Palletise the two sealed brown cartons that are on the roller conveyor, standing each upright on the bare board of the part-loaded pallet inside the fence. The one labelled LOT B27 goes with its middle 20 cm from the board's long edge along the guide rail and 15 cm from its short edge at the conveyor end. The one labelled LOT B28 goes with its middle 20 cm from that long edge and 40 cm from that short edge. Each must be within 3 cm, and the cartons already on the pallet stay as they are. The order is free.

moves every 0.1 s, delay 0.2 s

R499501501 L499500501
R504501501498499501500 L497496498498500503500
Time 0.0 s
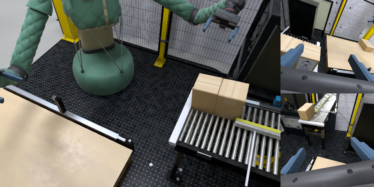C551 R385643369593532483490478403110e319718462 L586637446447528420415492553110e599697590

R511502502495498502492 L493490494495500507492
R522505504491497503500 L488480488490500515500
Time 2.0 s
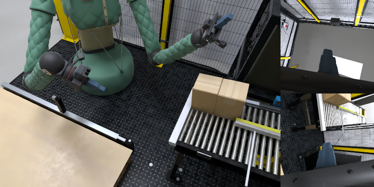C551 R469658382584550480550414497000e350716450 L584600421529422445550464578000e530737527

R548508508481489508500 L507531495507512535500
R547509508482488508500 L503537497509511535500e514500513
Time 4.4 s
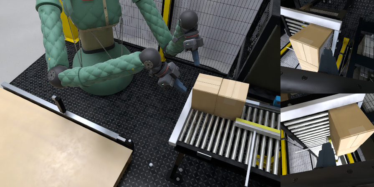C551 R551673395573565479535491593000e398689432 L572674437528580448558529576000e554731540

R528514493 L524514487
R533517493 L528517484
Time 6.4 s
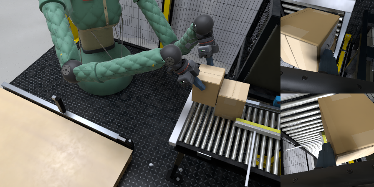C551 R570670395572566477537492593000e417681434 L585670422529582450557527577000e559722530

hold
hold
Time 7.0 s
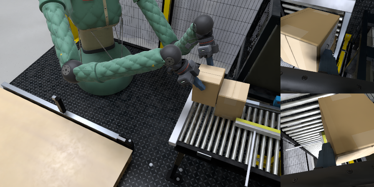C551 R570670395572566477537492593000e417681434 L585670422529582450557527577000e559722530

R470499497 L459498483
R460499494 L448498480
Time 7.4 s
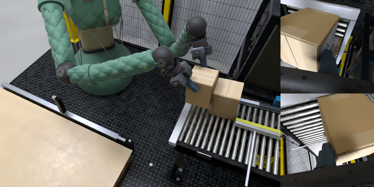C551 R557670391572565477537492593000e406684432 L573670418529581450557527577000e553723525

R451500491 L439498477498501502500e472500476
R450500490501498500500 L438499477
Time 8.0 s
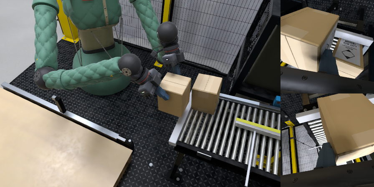C551 R524670379571567479536491593000e378688429 L539671406529583451556526578000e537723511

R452514490502497501500 L440512478499501503500e465502484
R454517491502497501500 L442515479499501503500e465503487
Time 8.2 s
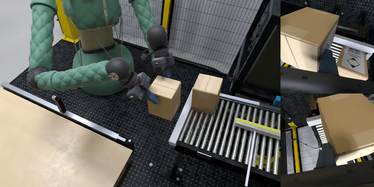C551 R513672375571568480535490593000e368689429 L528673402528583453555526579000e530723508

R456522491 L443520479499501503500e463505490
R457525490503498501500 L444523479498501503500e463506492
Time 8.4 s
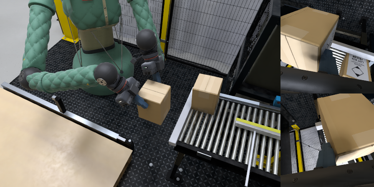C551 R502676372570569481534490593000e359690430 L517676399528584454554526580000e524723505

R460529491503497501500 L446527480499500503500e464507495
R461533492503497501500 L448530481499500504500e465508496
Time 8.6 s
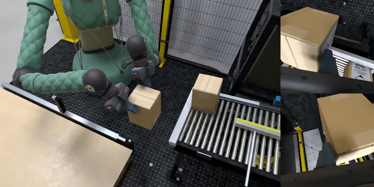C551 R492680368570570482534489593000e351691431 L507681395527585455554526580000e517725504

R463536493502497501500 L450532481
R464539494502497501500 L452536482499501503500
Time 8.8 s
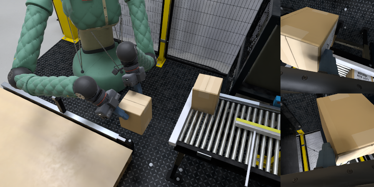C551 R483687364569571484533488594000e344693434 L497687392527586456552525582000e511726503

R467540495503497501500 L455537483499501503500
R469543495 L456540483499501504500
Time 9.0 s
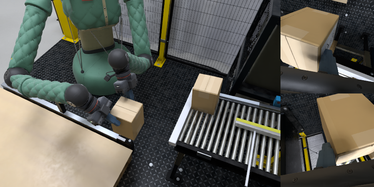C551 R474695361568572485532488594000e337695436 L488695388526586457551525582000e505728503

R471544495502498501500 L458541483498500503500
R471545496502497501500 L459542484498500503500e475506505
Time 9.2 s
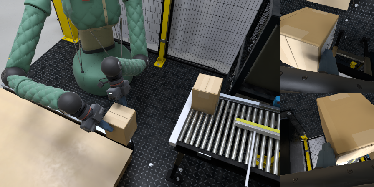C551 R466703358568572487532487594000e332697439 L480704386525587458550525583000e499730504

R471545496503497501500 L459541484498501503500e477504503
R471547496 L459542484498501503500e476503503
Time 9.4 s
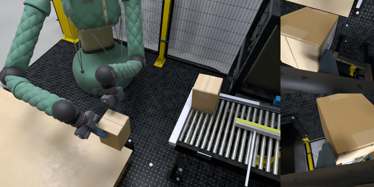C551 R459712355567573488531487594000e328699442 L472713383525588459549525584000e494732506

R472547496502498501500 L460543485498501502500e475503502
R472548497502498501500 L461544485498501502500e475502502
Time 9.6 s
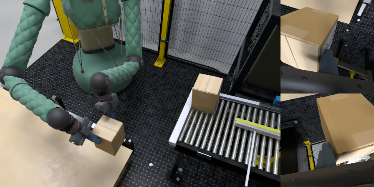C551 R452721353566574489531486594000e325701445 L465722380524589460549525584000e489733507

R475548498 L464544486498501502500e478501502
R476550498 L465546486e479500502
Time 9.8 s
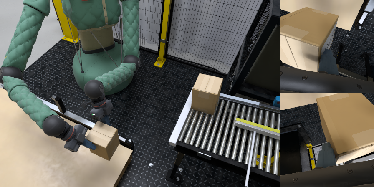C551 R445731350566574490530486594000e322703447 L458731378524589461548524584000e485734508

R480551499502498500500 L469547487e482501502
R482554500 L470549487e492499498
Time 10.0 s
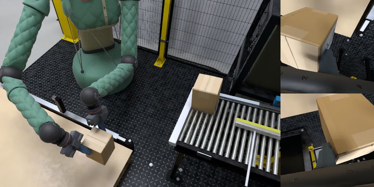C551 R439741348566575490530486594000e321705450 L452741376523589462548524585000e481734508

R487554502 L476549489e503497495
R491554503 L482549491e501497497
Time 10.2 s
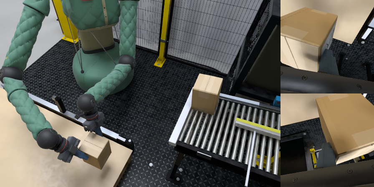C551 R434751346566575490530486594000e321707452 L446752374523590462548524585000e479735509

R498547505 L488542493e496499500
R501541507 L491535494e494500500
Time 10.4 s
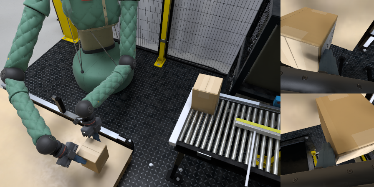C551 R430762345566575490530486594000e322710453 L444763373523590462548524585000e480735509

R504532507 L493527494e495500500
R506525507 L495519495e496499499
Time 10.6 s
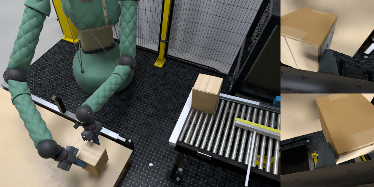C551 R429771345566575490530486594000e324713455 L442771373523590462548524585000e479735510

R506518508 L495512495
R506514508 L496508495
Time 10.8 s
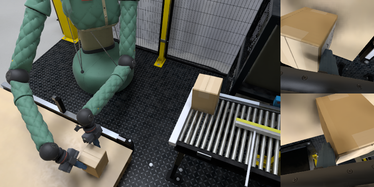C551 R429776345566575490530486594000e326714455 L442777373523589462548524585000e478736510

R506508508502499500500 L495503495
R506504508 L496499495
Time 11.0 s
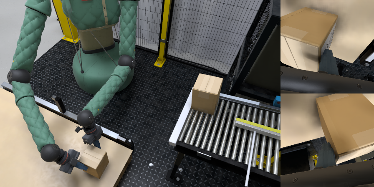C551 R429778345566575490530486594000e327715455 L442779373523590462548524585000e478736510

hold
hold
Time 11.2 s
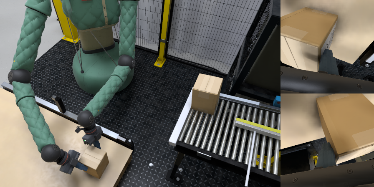C551 R429779345566575490530486594000e327715455 L442779373523589461548524584000e478736510

R507505508 L496501495
R506507507 L496502496
R505506504 L498502499
R503505501 L500501504
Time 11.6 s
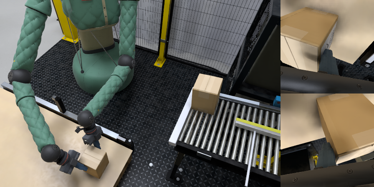C551 R429779345566575490530486594000e328715455 L442779373523589461548525584000e478736511

R501504496 L502500509
R498500492 L504496512
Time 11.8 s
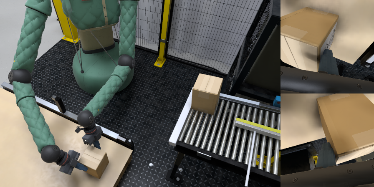C551 R429779344566575491530485594000e328715455 L442779373523589460548525584000e478737512

R497485491 L504484510
R497471494 L502471506
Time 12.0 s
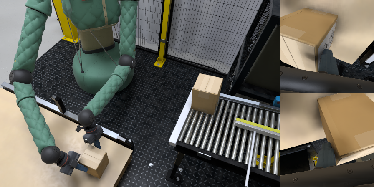C551 R429781343566575492529484594000e330715454 L443779375522589460548526584000e480739514

R498458496 L503459505e505496495
R499452496 L505452507e508496494
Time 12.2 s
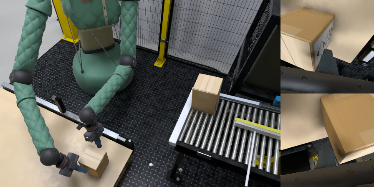C551 R429776341566575492529484594000e329713453 L443775377522589459549527583000e480739515

R506450496 L513450512e511498497
R513452499 L520451516e515501501
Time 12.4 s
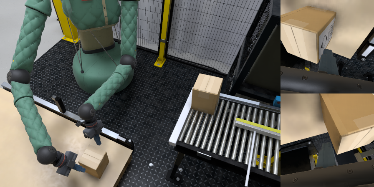C551 R428767340566575492529484594000e326710451 L444766378522589459549527583000e482739514

R524455506499500499500 L530455518e521502503
R531460512 L535461518499500499500e523502504
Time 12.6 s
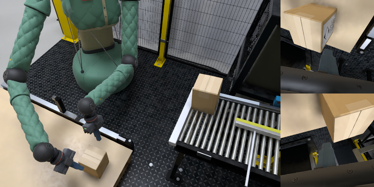C551 R430757340566575492529484594000e325707449 L447755381522589459549527583000e486739515

R538463517499501499500 L541464519e527502506
R540467518499501499500 L543469519499501499500e528501507
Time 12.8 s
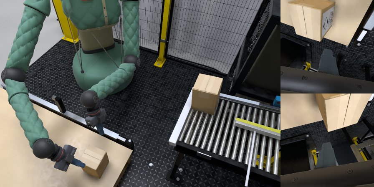C551 R435748341566575491529485594000e325705448 L453746385522588458549527583000e491740517

R543470520 L544472519e530501507
R545470520499500498500 L546473520499501498500
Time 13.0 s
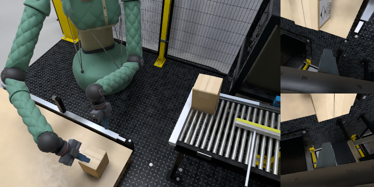C551 R443741345566574490530485594000e327705447 L461739388522588457549528583000e497741519

R545472521499501498500 L546474520
R545472522499501498500e519499492 L548473520499501498500
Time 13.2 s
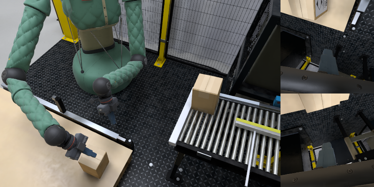C551 R452734349567574490530486594000e330705446 L470733392522587457550528582000e503741521

R544472521498501498500 L547473520499501498500
R545472521498501498500 L547473520499501498500e534496509
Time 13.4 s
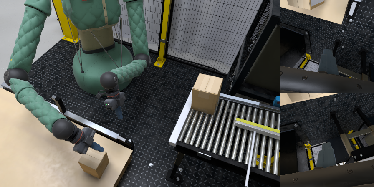C551 R461729353568573489531486594000e333705444 L480728397523587456551528581000e509742524

R544473522498501499500 L546474520499501498500e533495509
R545472522499501499500 L547473520498501498500e533494509
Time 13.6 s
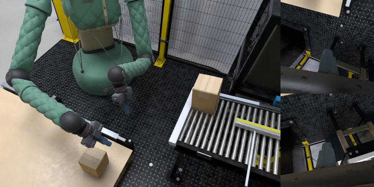C551 R470723358569572487531487594000e337704443 L490722401524586455552528580000e516741526

R544472521499501498500 L546475520e531495509
R546472522498501498500 L547474520499501498500e531493509
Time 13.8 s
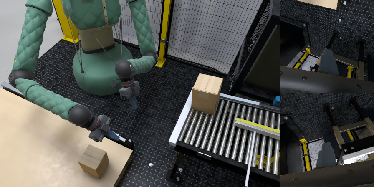C551 R479717362569571486532488594000e342704441 L499716405524585454553528580000e523740529

R545473522498501498500 L547473520499501498500e531492510
R544472520498501498500 L546473520498501498500e530492510
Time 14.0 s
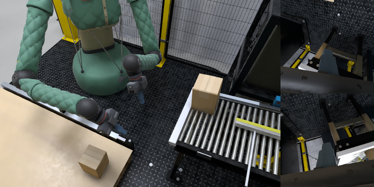C551 R489711367570570485533488594000e348704440 L509711409525585453554528579000e530739531

R545472521499501498500 L546473520e530491510
R545472522499501498500 L546474520499501499500e530490510
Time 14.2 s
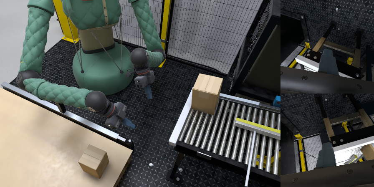C551 R498706371571569483533489594000e355703438 L518705414526584452555528578000e536738534

R544472521498501499500 L546474520499501498500
R543474521498501499500 L546475520499501498500
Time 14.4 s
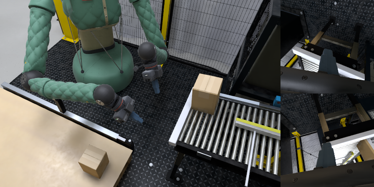C551 R507700375571568482534489593000e362702437 L528699418526583450556529578000e543736537

R544472521499501498500 L545474520
R544473521499501498500 L546473520499500499500
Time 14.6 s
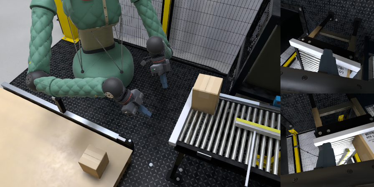C551 R516694380572567481534490593000e370700436 L537694422527582450557529577000e548734539

R544473521499501499500 L545473520499500499500
R545472521 L545473520499501499500e529485510
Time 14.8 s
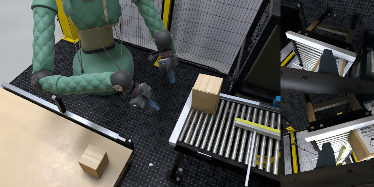C551 R525688384573566480535490593000e378699435 L547688426527582449558529576000e554732542

R542473519 L543474519
R539475518 L540475518
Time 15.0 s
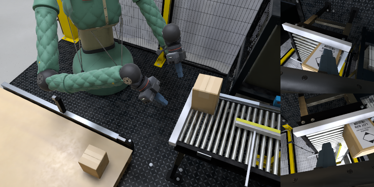C551 R535683389573566479535491593000e387696434 L557683431527581448558529576000e559729544

R530481514499501499500 L530481514500500499500e527482510
R520487510 L520487509e530480514
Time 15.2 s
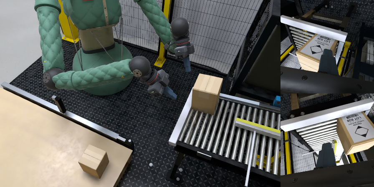C551 R544677393572566479535491593000e395693434 L566677435527581448559529575000e564726546

R510493505 L511493505e521485510
L503498502e507494503
